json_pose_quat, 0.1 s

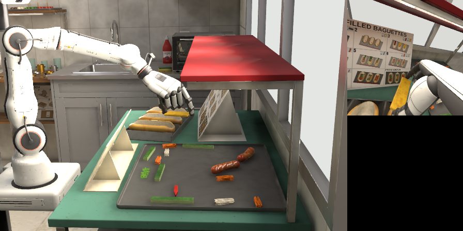R 603 203 109, 23 26 -94, 86 -50 7, 77, tips 21 0 177, 21 133 178, 9 64 89, -15 61 79, -31 60 72. Base. Camera 720 -1406 540, -8 96 -27, 100 8 -2
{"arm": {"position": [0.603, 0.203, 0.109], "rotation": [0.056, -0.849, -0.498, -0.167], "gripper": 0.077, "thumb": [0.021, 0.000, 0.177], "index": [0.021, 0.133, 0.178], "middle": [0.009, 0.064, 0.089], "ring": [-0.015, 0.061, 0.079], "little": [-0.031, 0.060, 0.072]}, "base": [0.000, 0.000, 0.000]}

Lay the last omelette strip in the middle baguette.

{"arm": {"position": [0.573, 0.247, 0.105], "rotation": [0.072, -0.823, -0.545, -0.141], "gripper": 0.062, "thumb": [0.021, 0.008, 0.177], "index": [0.021, 0.126, 0.179], "ring": [-0.015, 0.062, 0.079]}}
